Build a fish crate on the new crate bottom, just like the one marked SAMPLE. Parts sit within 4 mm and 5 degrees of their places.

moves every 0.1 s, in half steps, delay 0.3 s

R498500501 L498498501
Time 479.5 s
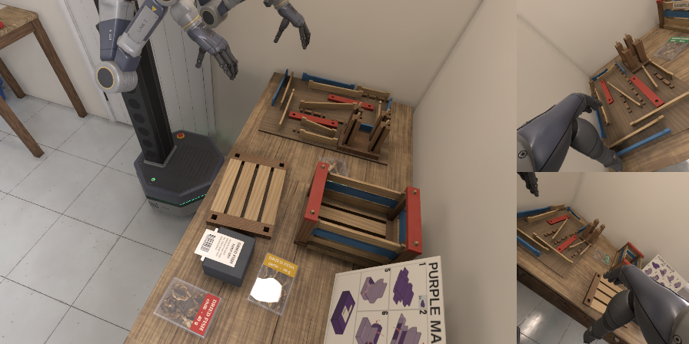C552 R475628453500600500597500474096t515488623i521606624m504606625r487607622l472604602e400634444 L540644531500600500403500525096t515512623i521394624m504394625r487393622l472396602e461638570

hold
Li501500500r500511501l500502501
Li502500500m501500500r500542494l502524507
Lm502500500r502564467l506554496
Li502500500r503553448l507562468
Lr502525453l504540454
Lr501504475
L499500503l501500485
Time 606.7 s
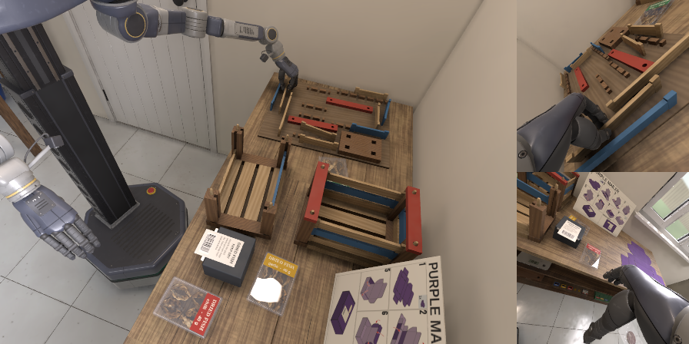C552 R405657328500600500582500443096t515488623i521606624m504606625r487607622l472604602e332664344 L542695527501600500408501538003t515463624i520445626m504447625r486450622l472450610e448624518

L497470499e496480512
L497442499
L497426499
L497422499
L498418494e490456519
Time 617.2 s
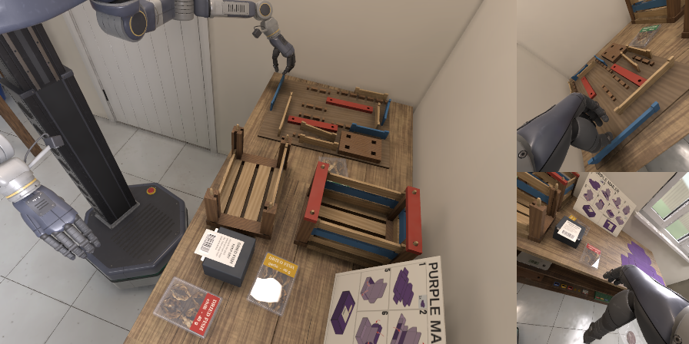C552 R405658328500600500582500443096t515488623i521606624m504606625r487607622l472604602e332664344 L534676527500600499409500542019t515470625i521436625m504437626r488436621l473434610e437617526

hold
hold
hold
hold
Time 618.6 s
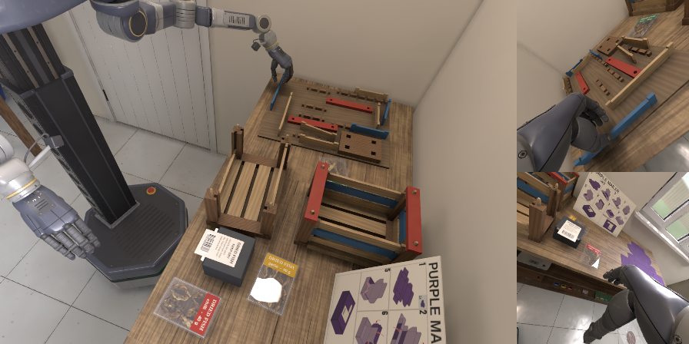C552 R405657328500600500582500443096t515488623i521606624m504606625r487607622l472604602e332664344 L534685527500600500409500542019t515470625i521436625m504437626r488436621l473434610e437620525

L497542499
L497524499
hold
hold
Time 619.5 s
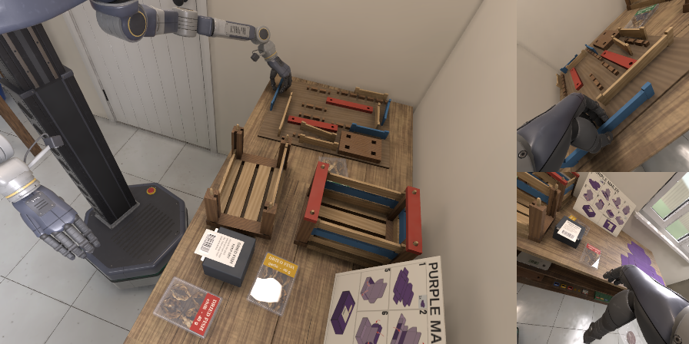C552 R405657328500600500582500443096t515488623i521606624m504606625r487607622l472604602e332664344 L534696527500600499409501542014t515468625i521438626m504439626r488438621l473437610e439626522

Lt500499499i499501499m500506499r500505500l500506500
Lt500492497i499505498m501501499r500507500l500505500
Lt501484494i499507497m501502498
L497498499t502478492i499510497m501502498
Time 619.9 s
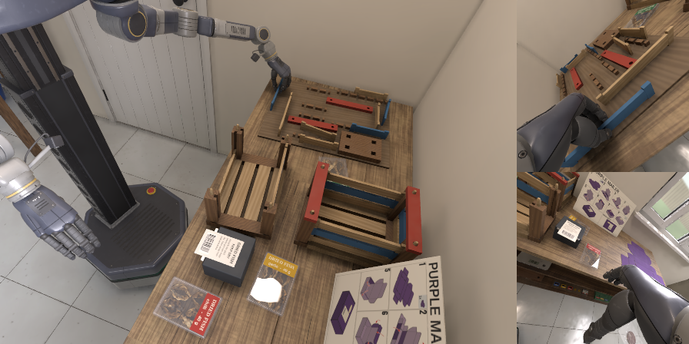C552 R405657328500600500582500443096t515488623i521606624m504606625r487607622l472604602e332664344 L534696527500600499409501542005t515464626i522443626m503445626r488443621l473444610e439626522

Lt501480492m500504497r500502499
Lt501481493i499511496m500505497r500503499
Lt501483493i500512495
Lr501503499
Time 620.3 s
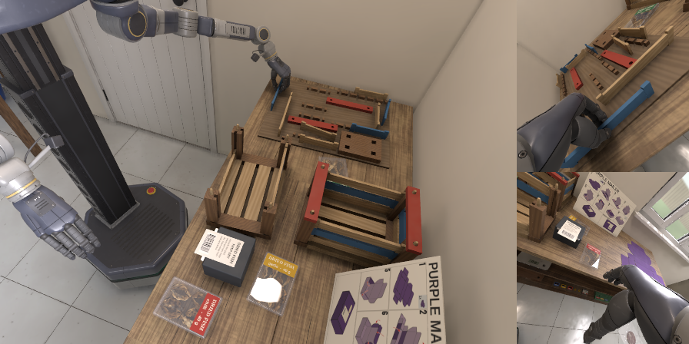C552 R405657328500600500582500443096t515488623i521606624m504606625r487607622l472604602e332664344 L534696527500600499409501542003t516462625i521443626m504445626r487448622l473448610e439626522

hold
hold
hold
Le499508496
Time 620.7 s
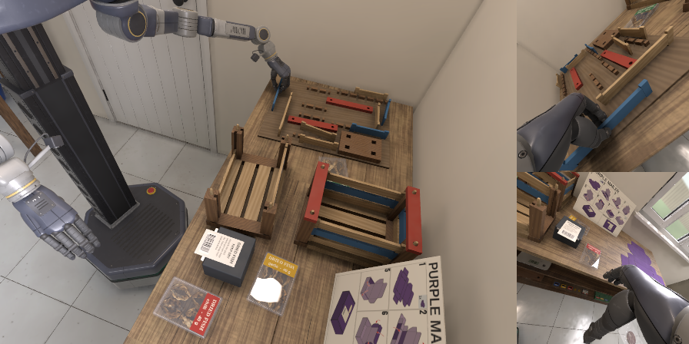C552 R405657328500600500582500443096t515488623i521606624m504606625r487607622l472604602e332664344 L534696527500600499409501542003t516462624i521443626m504445625r487448622l473448610e439626522

Le498522490
Le500532485
Le501534482
Le503532480
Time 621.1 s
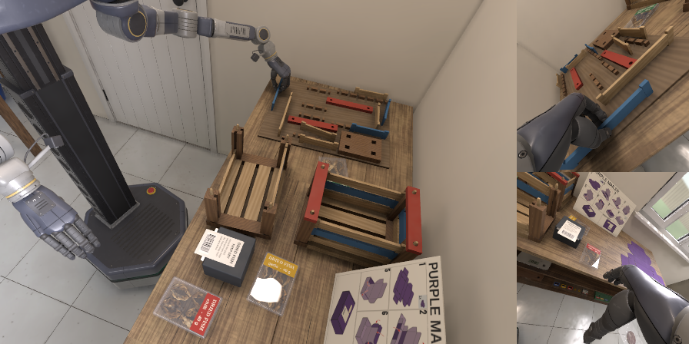C552 R405657328500600500582500443096t515488623i521606624m504606625r487607622l472604602e332664344 L534696527501600499409501542003t516462624i521443626m504445625r488448622l473448610e439629521

Le504530479
Le506528478
Le508528477
Le509526475
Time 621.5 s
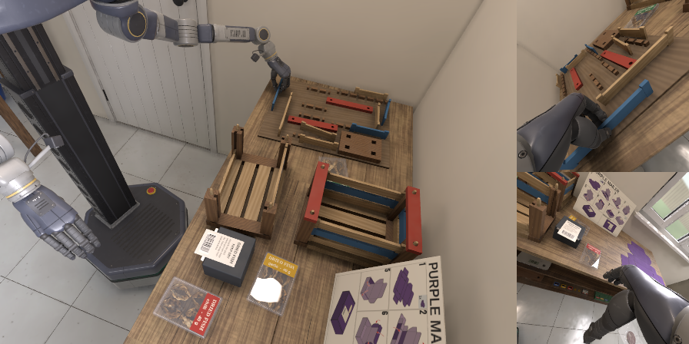C552 R405657328500600500582500443096t515488623i521606624m504606625r487607622l472604602e332664344 L534696527500600499409501542003t516462624i521443626m504445625r488448622l473448610e439636516

Le511524474
Le513522473
Lt500482494m500504499r500504498e513522473
L497484499e510514481
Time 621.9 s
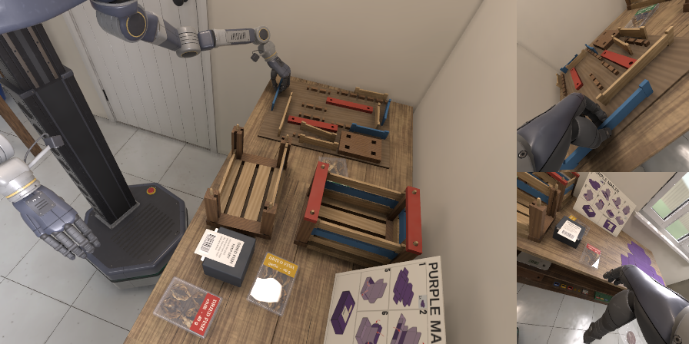C552 R405657328500600500582500443096t515488623i521606624m504606625r487607622l472604602e332664344 L534696527501600499409501542003t516462624i521443626m504445625r488448622l473448610e441642511

L497458499
L496434495
L494420490
L486416471
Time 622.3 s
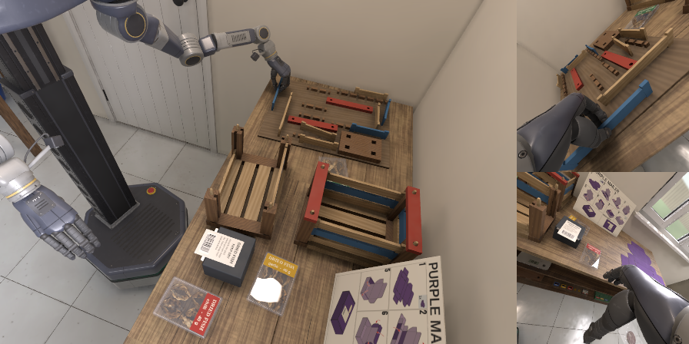C552 R405657328500600500582500443096t515488623i521606624m504606625r487607622l472604602e332664344 L534692527500600499409501542003t516462625i521443626m504446626r487449621l473448610e443644507

L477418449
L469432424
L460448402499500498500
L454460385
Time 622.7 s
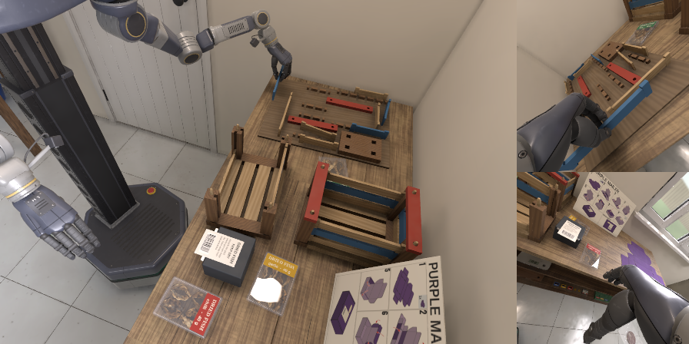C552 R405657328500600500582500443096t515488623i521606624m504606625r487607622l472604602e332664344 L531675521501600500409501542003t516462625i521443626m504446626r487449621l473448610e440645509

L453466379
L453470377
L453470377497502499500
L453470377
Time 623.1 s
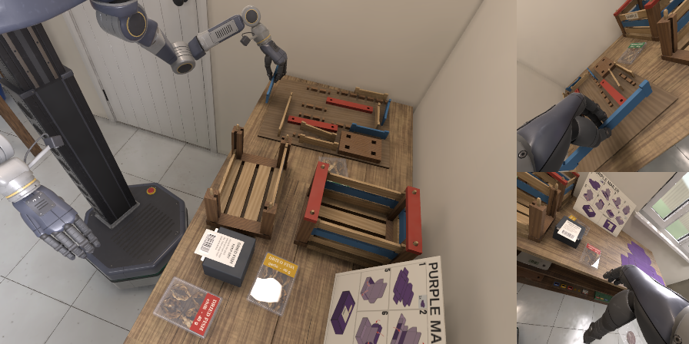C552 R405658328500600500582500443096t515488623i521606624m504606625r487607622l472604602e332664344 L522665497502600500409502542003t516462625i521443626m504446626r487449621l473448610e434654502

L451470378t499482493i499511496e500518472
L451470379499500498500e508510477
L454468381e516502487
L453468379e530494490
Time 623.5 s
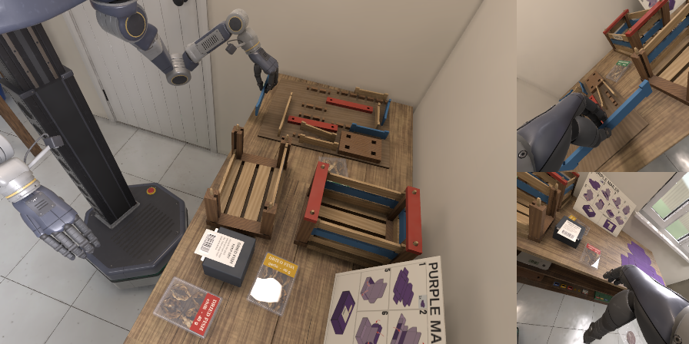C552 R405658328500600500582500443096t515488623i521606624m504606625r487607622l472604602e332664344 L512659470503600499409503542003t516462625i521443626m504446626r487449621l473448610e432659494

L452470381e545490484
L452470381499500498500e558486477
L452468381e572480469
L451468379e585472455
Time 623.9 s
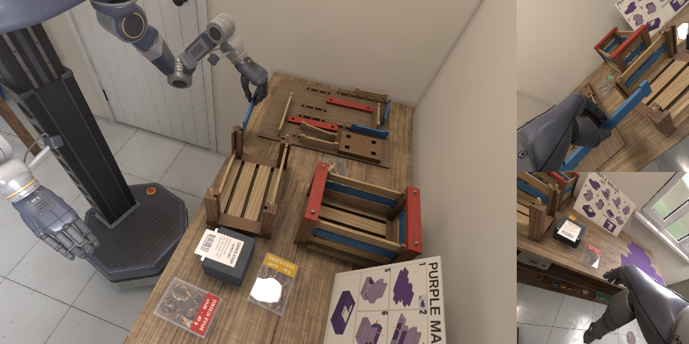C552 R405658328500600500582500443096t515488623i521606624m504606625r487607622l472604602e332664344 L502652444504600499409504542003t516462625i521443626m504446626r487449621l473448610e438659491

L453470379497500499500e590464440
L455474382e582462426
L454482387499502498500e569464414
L459502404499502498500e537480427
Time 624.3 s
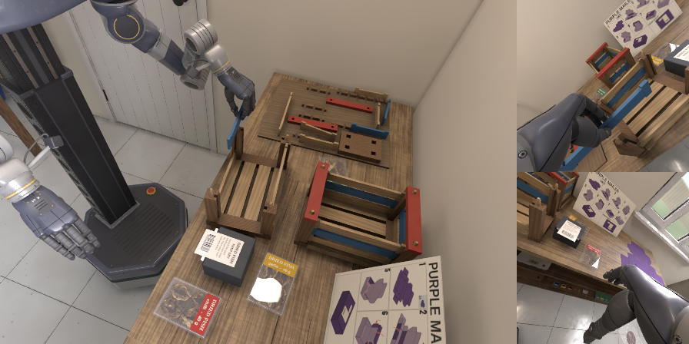C552 R405658328500600500582500443096t515488623i521606624m504606625r487607622l472604602e332664344 L492645417506600499409506542003t516462625i521443626m504446626r487449621l473448610e456653481

L473534440e497510467
L487556473e470530501
L495558493
L498542501
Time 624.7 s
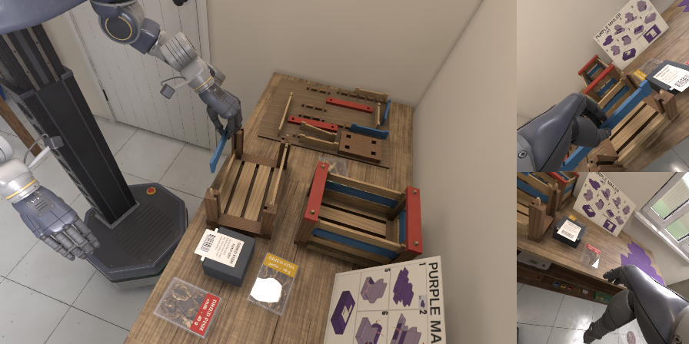C552 R405658327500600500582500443096t515488623i521606624m504606625r487607622l472604602e332664344 L484647397507600499410507542003t516462625i521443626m504446626r487449621l473448610e464649467

L499520503
hold
hold
hold
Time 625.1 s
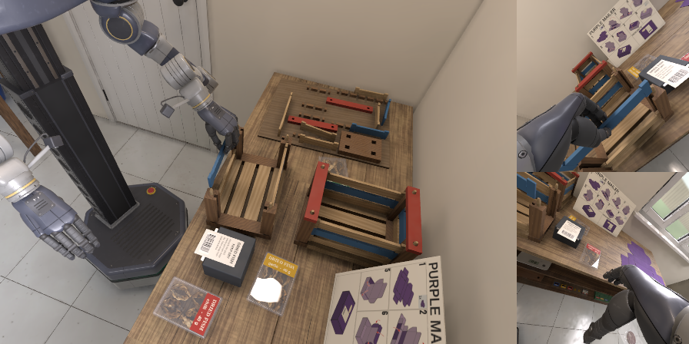C552 R405657328500600500582500443096t515488623i521606624m504606625r487607622l472604602e332664344 L484656396507600498410507542003t516462625i521443626m504446626r487449621l473448610e458655470

hold
hold
hold
L499500503t498482493
L500500504
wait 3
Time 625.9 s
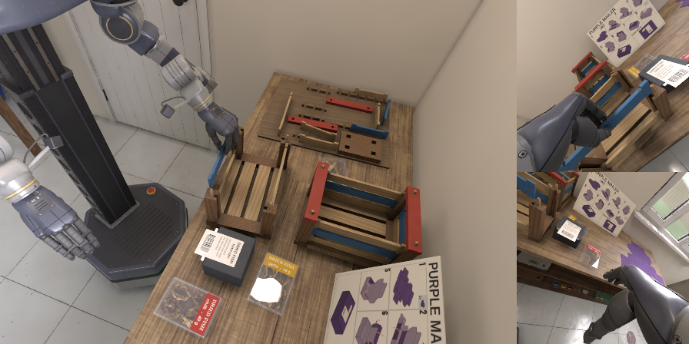C552 R405658328500600500582500443096t515488623i521606624m504606625r487607622l472604602e332664344 L484656396507600498410507542003t515462625i521443626m504446626r487449621l473448610e458655470

L501514502500500506500
L503526501500498511500
L503520501499498509500
L501510502499500503500
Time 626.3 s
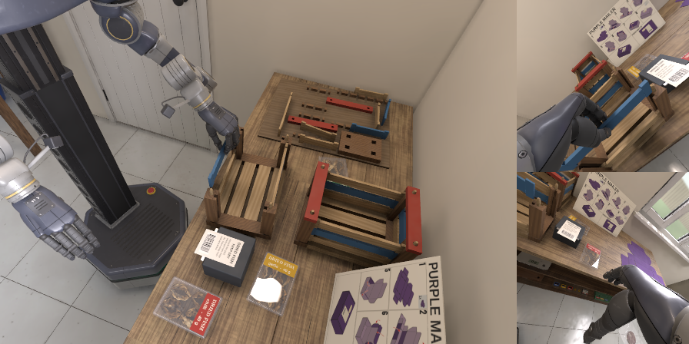C552 R405658328500600500582500443096t515488623i521606624m504606625r487607622l472604602e332664344 L484657396505600499410505543003t515462625i521443626m504446626r487449621l473448610e457655471

L499508503
L496508501
L498508501
L499510503
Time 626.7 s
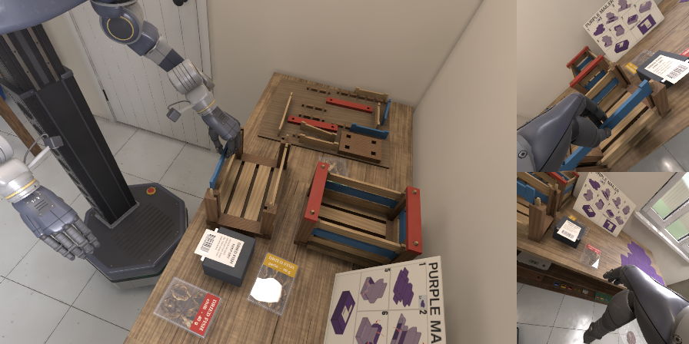C552 R405658328500600500582500443096t515488623i521606624m504606625r487607622l472604602e332664344 L484661396501600498409502542003t515462625i521443626m504446626r487449621l473448610e455657471

L499506503
hold
hold
hold
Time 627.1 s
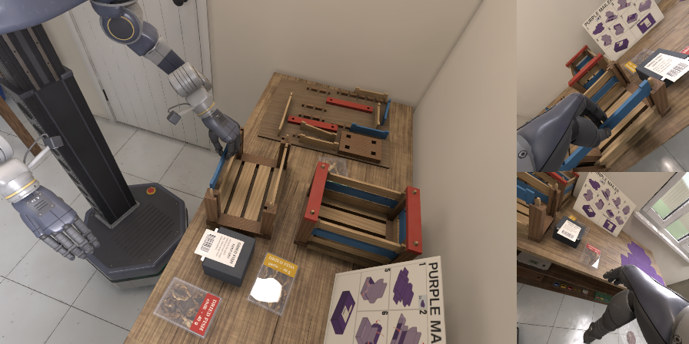C552 R405658328500600500582500443096t515488623i521606624m504606625r487607622l472604602e332664344 L484663397501600498409502542003t515462625i521443626m504446626r487449621l473448610e453658472

hold
L498524501
L498550501e464520517
L498566501e450524520
L498570501e442526517
L498560501
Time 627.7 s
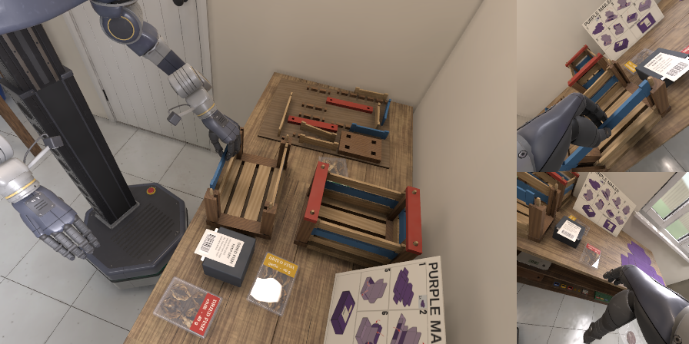C552 R405658328500600500582500443096t515488623i521606624m504606625r487607622l472604602e332664344 L484667396501600498409502542003t515462625i521443626m504446626r487449621l473448610e449660474

L498542501
L498520501
hold
hold
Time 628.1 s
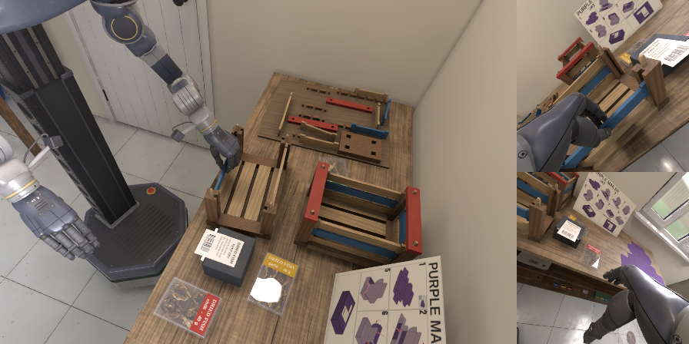C552 R405658328500600500582500443096t515488623i521606624m504606625r487607622l472604602e332664344 L484681396501600498409502542003t515462625i521443626m504446626r487449621l473448610e438665476

Lt498487495i500508497m500503498r501503499
Lt499496498i500503499m500501499r500501500
Lt500501500i500499500m500499500r500499500l500499500
Lt500502500i500498500m500497500r500497500l500497500
Lt500503500i500496500m500496500r500496500l500496500
